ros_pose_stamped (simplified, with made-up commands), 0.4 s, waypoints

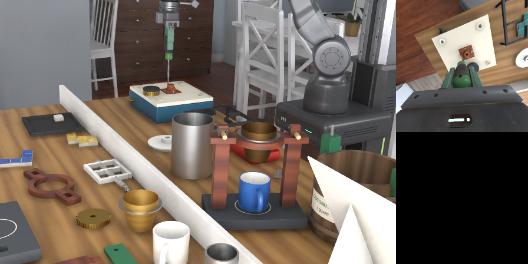R 442 -400 1011, 0 0 -100, 28 96 0, 33. Base. Camera 1314 1323 1403, -47 -81 -34, -87 49 4
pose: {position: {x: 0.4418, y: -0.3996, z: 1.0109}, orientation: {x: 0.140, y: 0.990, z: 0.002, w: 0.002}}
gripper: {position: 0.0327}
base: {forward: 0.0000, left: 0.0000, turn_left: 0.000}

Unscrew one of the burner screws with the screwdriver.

pose: {position: {x: 0.4417, y: -0.3986, z: 1.0071}, orientation: {x: -0.329, y: 0.944, z: 0.002, w: 0.000}}
gripper: {position: 0.0230}
